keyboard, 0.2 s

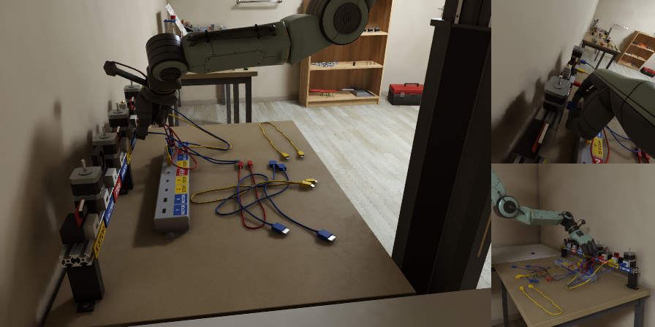R -253 336 864, -35 94 2, -6 -5 100, 3, tips 21 41 129, 24 72 131, 8 54 76, -13 52 67. Base. Camera 434, 0 43 90, 100 1 0

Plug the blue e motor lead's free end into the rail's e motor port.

> d4 f1 w2 x3 thumb -2 -5 3 index -1 5 4
